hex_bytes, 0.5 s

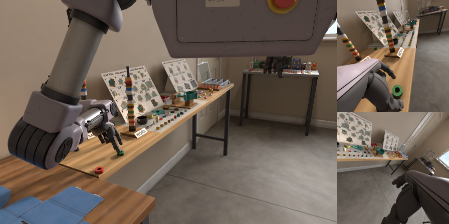R 409 140 934, 0 100 0, 0 0 100, 96, tips 15 -12 123, 26 105 124, 5 106 125, -16 106 122, -40 102 103. L -207 405 856, 37 93 3, 18 -4 -98, 35, tips 15 -12 124, 24 -81 126, 5 -43 74, -11 -40 66, -27 -38 60. Base. Camera 445, -1 30 95, 100 2 0

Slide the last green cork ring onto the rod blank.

8008008008008008000008008008008008008008008008008008008008008008007887DB921800800800D3E8007978017EA8897F4800800800800800800800800800800800800
